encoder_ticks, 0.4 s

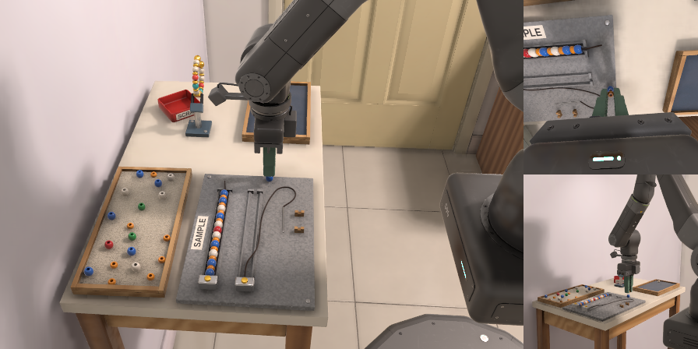R joints 10 44 99 0 36 -11, 482 -138 34, 0 0 -100, 2 -100 0, 11. Torso joints 484. Base. Camera 443 575 637, 6 -75 -66, -100 -7 0
2158,2552,3178,2047,2462,1925,11,484,0,0,2048

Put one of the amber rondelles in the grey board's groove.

2158,2559,3179,2044,2454,1927,9,484,0,0,2048
